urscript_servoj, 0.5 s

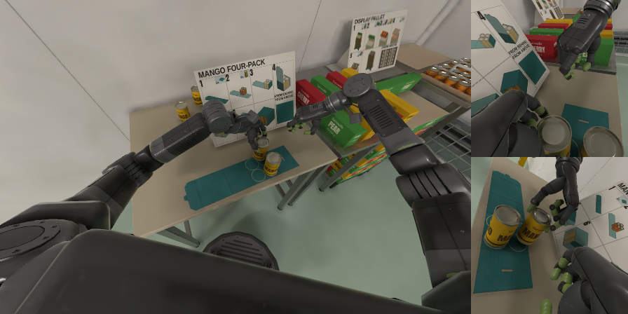R joints 66 30 -53 66 95 -84 -64, 547 -141 93, -1 5 -100, -4 100 5, 17, tips 17 25 106, 17 70 108, 6 44 75, -10 40 66, -21 39 60. L joints 46 29 -49 109 49 -67 51, 467 -2 96, -15 -48 -86, -95 30 0, 32, tips 15 -14 124, 15 -77 125, 6 -45 63, -10 -43 56, -22 -42 51. Torso joints 296. Base. Head 12 54. Camera 84 14 554, 55 12 -83, 20 -98 -1
servoj([1.1556, 0.5164, -0.9211, 1.1584, 1.6653, -1.4615, -1.1182]) # right
rq_move(209) # right
set_thumb([0.017, 0.025, 0.106]) # right
set_index([0.017, 0.070, 0.108]) # right
set_middle([0.006, 0.044, 0.075]) # right
set_ring([-0.010, 0.040, 0.066]) # right
set_little([-0.021, 0.039, 0.060]) # right
servoj([0.8026, 0.4993, -0.8512, 1.8977, 0.8601, -1.1668, 0.8826]) # left
rq_move(171) # left
set_thumb([0.015, -0.014, 0.124]) # left
set_index([0.015, -0.077, 0.125]) # left
set_middle([0.006, -0.045, 0.063]) # left
set_ring([-0.010, -0.043, 0.056]) # left
set_little([-0.022, -0.042, 0.051]) # left
set_torso([0.296])
set_base([0.000, 0.000, 0.0000])
set_head([0.2017, 0.9364])

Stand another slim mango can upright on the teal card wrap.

set_thumb([0.017, 0.024, 0.106]) # right
set_index([0.016, 0.069, 0.108]) # right
set_middle([0.006, 0.043, 0.075]) # right
set_ring([-0.010, 0.040, 0.067]) # right
servoj([0.8112, 0.4640, -0.8645, 1.8742, 0.8333, -1.1674, 0.8932]) # left
rq_move(212) # left
set_thumb([0.017, -0.035, 0.121]) # left
set_index([0.017, -0.056, 0.121]) # left
set_little([-0.021, -0.042, 0.051]) # left
set_base([0.000, 0.000, -0.0001])
